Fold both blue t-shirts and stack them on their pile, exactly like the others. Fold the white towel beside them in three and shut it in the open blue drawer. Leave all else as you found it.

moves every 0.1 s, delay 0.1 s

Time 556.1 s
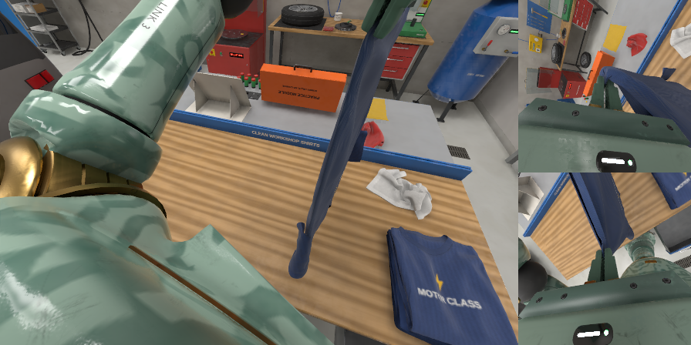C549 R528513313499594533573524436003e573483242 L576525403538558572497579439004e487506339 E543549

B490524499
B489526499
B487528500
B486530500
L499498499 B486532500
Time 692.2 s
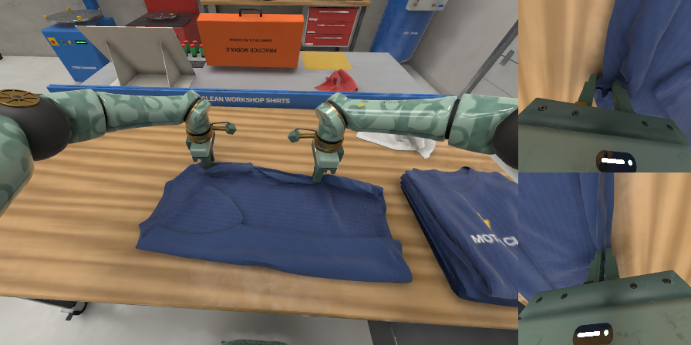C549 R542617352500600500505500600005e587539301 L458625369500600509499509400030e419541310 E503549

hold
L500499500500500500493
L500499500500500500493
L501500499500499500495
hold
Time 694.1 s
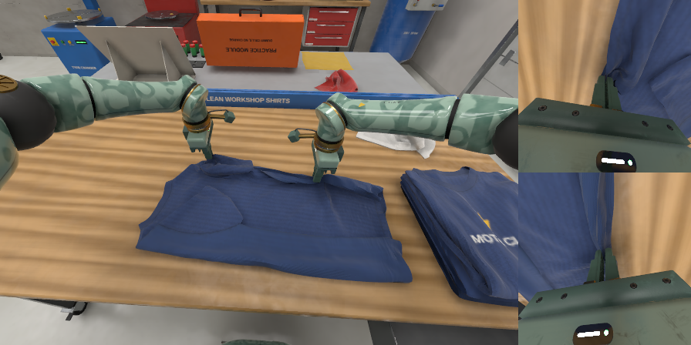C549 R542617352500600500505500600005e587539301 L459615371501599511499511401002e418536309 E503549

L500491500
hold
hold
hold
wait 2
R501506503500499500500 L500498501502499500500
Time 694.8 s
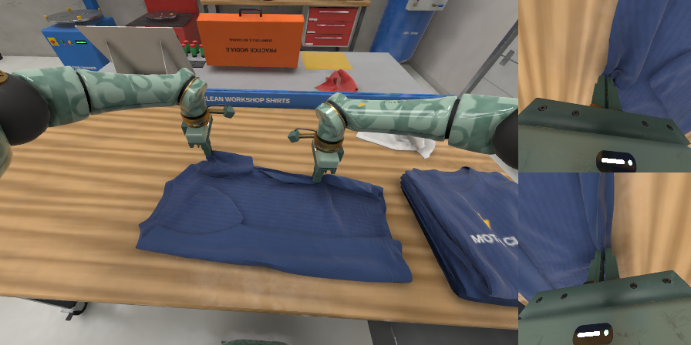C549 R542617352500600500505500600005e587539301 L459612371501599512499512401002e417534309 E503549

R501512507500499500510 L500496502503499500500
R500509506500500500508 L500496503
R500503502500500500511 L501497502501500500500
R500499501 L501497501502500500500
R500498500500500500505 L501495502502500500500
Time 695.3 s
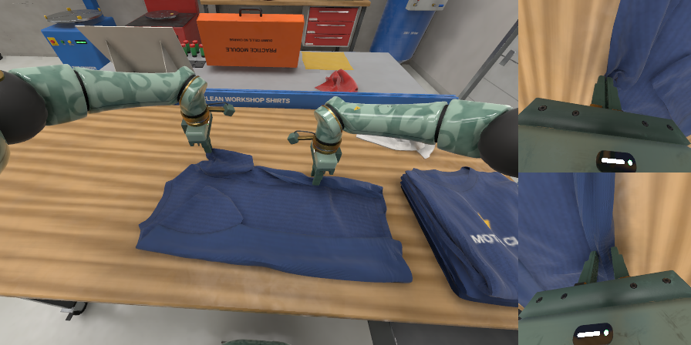C549 R542621354500600499504501600026e585541302 L459611372501599515500515401002e417533309 E503549

R502490501 L501491507504500500500
R504481501501500500503 L503485513507500500500
R505477501 L504482515508500500500
R506478499 L503482515508500500500
R513485496 L502487513507500500500
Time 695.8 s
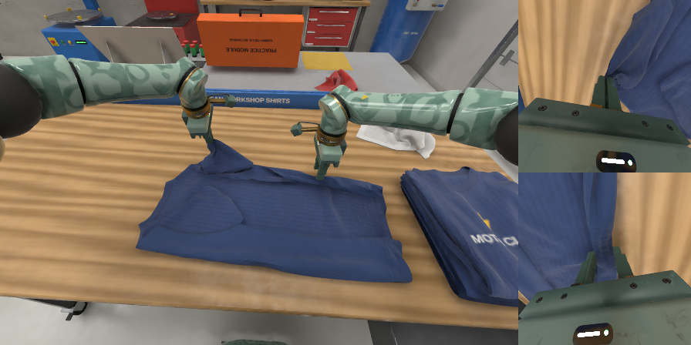C549 R544613355500600500504500600032e586537301 L460605378501597525500525403002e417531309 E503549

R521493492499500500500 L502492510505500499500
R526498490 L502493508504500499500
R526497490 L502493508504500500500
R526497490 L501493508505500500500
R526497490500500500503 L501494508505500500500
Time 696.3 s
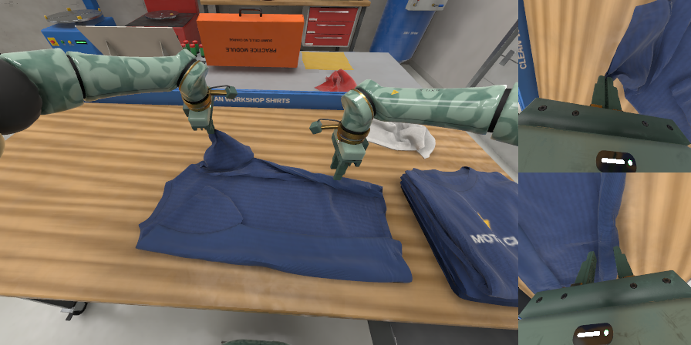C549 R555610351500600500504500600032e596534297 L461600384501594533500533406002e418530309 E503549

R526497489 L501493509504500500500
R526497490 L502493509504500500500
R526497490 L502493508505500500500
R525497490 L502494508505500500500
R526497490 L501493508504500500500
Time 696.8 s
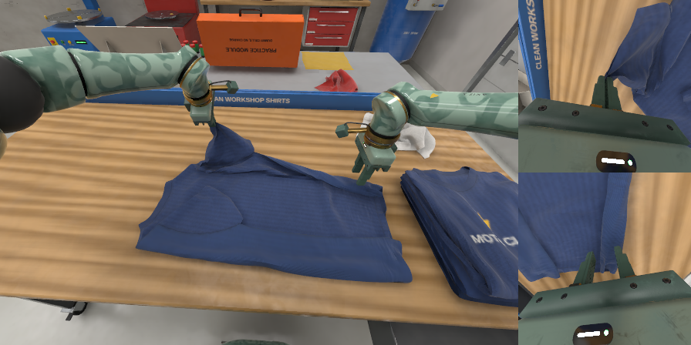C549 R570608346500600500504500600035e607532289 L462597389501591541500541409002e419529309 E503549

R526497490 L501493509504500500500
R526497490 L502493509504500499500
R523497490 L502494508504500499500
R514498494
R505499498
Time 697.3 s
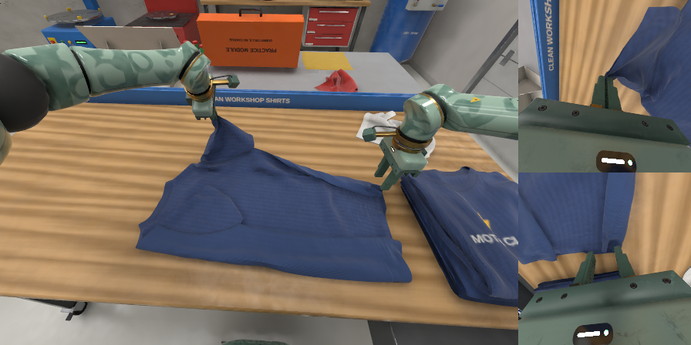C549 R583607341500600500504500600035e617531281 L463594393502588547500547412002e420529310 E503549

hold
L499499500
hold
hold
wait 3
R500508498
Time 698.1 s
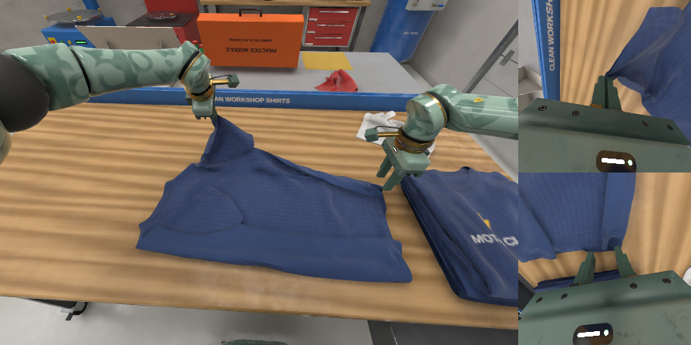C549 R583607341500600500504500600035e617531280 L463594393502588547500547412002e421529310 E503549

R501516497500500500503
R502520496
R502520497
R501518497
R500516499
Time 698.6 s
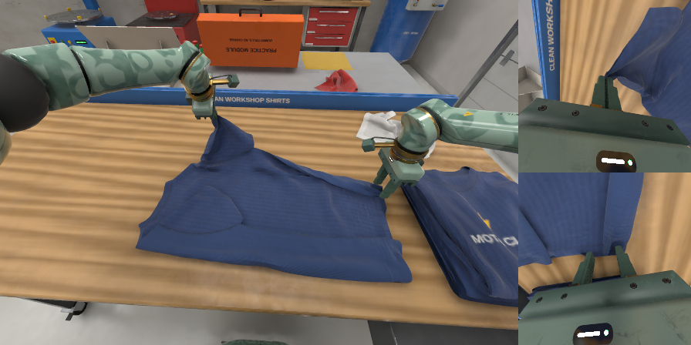C549 R584615340500600500504500600038e617535281 L463594393502588547500547412002e421529310 E503549

R500515499
R500514499
R499509499
hold
hold
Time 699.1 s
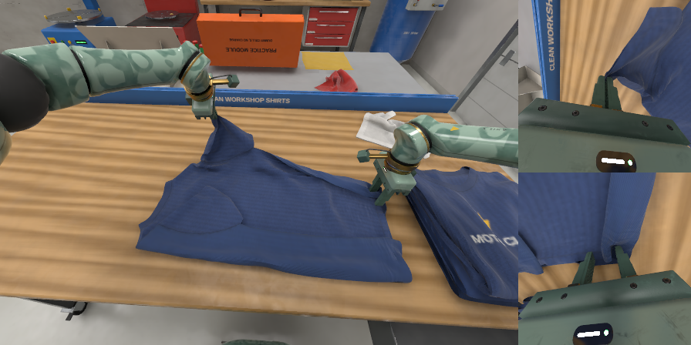C549 R584623339500600500504500600038e616539282 L463594393502588547500547412002e421529310 E503549

hold
hold
R501499499500500500492
R500499499500500500485
R500500499
R500500498500500500490
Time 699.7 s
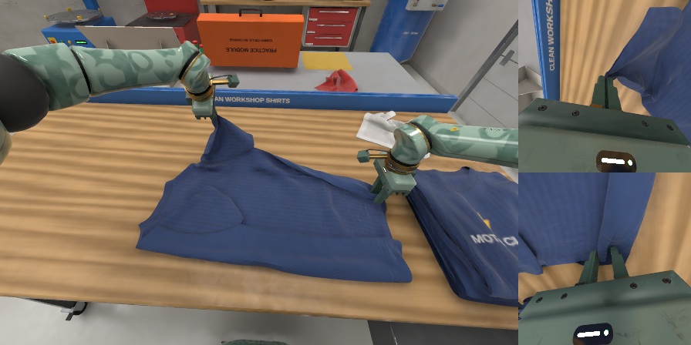C549 R584623339500600500504500600023e616539282 L463594393502588547500547412002e421529310 E503549

R500500498500500500490
R500499498500500500494
hold
R500499499500500500495
R500500498
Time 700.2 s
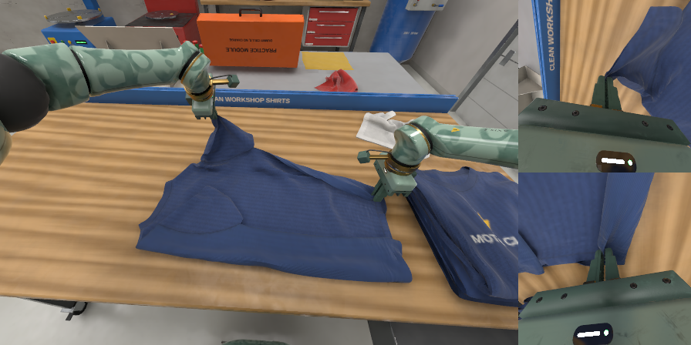C549 R584623339500600500504500600003e616539281 L463594393502588547500547412002e421529310 E503549

hold
hold
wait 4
R500494502 L500498502502500500500
R500489505 L501496504503500500500
R500486507 L501495505503500500500
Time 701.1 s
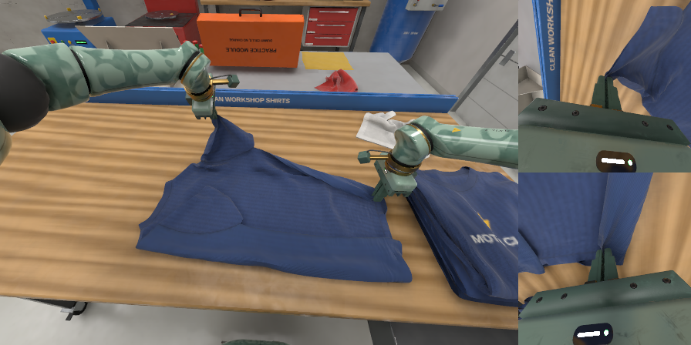C549 R584622339500600500504500600003e616538281 L463594394502588548500548412002e421529310 E503549

R500485508 L501495505503500500500
R500486507 L500495505504500500500e502496501
R500487507 L500495505504500500500
R500490510 L501495505
R501493513 L501495505502500500500
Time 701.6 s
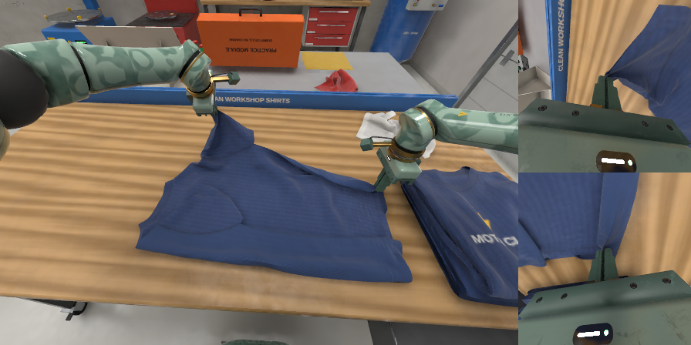C549 R584614343500600500504500600003e614535283 L463591397502585553500553415002e422528310 E503549

R501496514 L501495505503500500500
R501496514501501500500 L501495505503500500500
R501495514 L501495505503500500500
R501495514 L500496505
R501496514 L500496505502500500500
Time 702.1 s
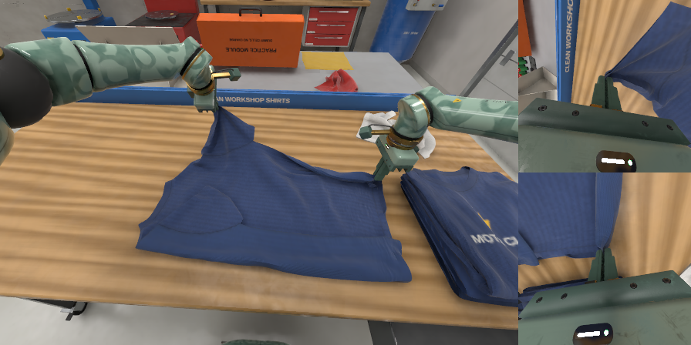C549 R585612350500600500505500600003e611535287 L464589400502582557500557418002e423528310 E503549

R500496513 L501496505503500500500
R500497508 L501496503
hold
hold
hold
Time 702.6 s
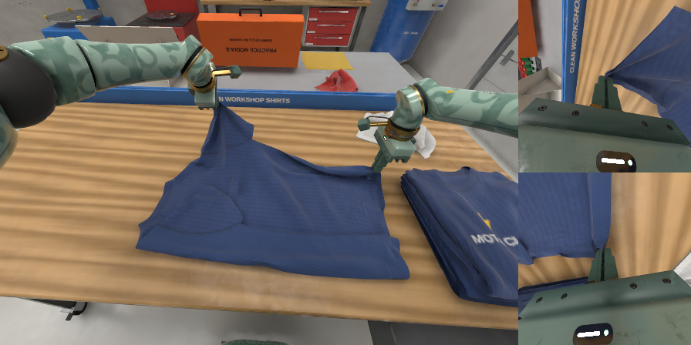C549 R585611355500600500505500600003e607535290 L464588402502581559500559419002e424528310 E503549

hold
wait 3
R500501498 L497495488496500500500
R501502498 L496490476491500500500
R501502497499499500500 L495487470489500500500
R501503497 L495488470488500500500
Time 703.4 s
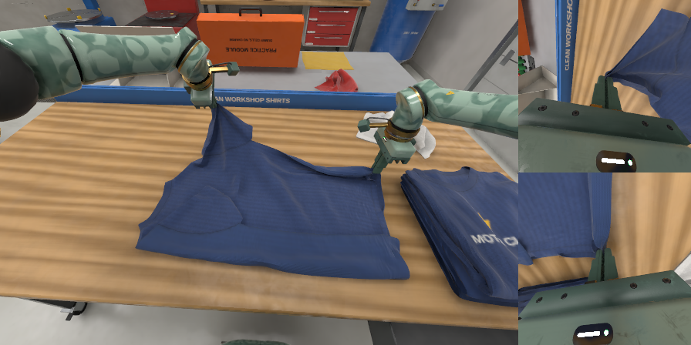C549 R585611355500600500505500600003e607535289 L463585396502585552500552415002e421525309 E503549

R500504497 L495488470488500501500
R501503497 L496489470489501501500
R501502496502500500500 L496491469490501500500
R501501495503500499500 L496494468491501501500
R501501495504500499500 L496496467491501501500
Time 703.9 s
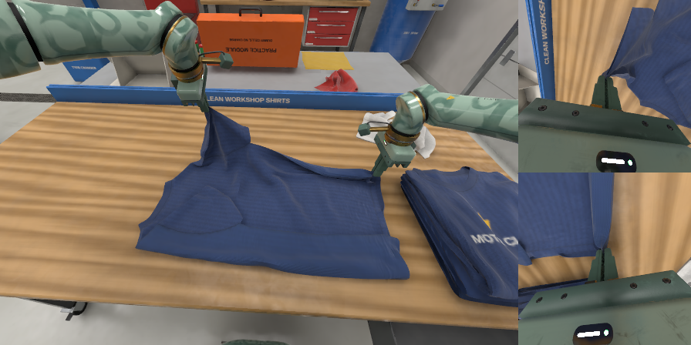C549 R586613353500600501504499600003e608536289 L461580380502593536499536407002e414517306 E503549

R500501494504500500500 L496496467491501501500
R500501494504500500500 L496496467491502501500
R501500495504500500500 L496496467492502501500
R501501495504500500500 L496501467493502501500
R501501494504501500500 L497506467494501500500
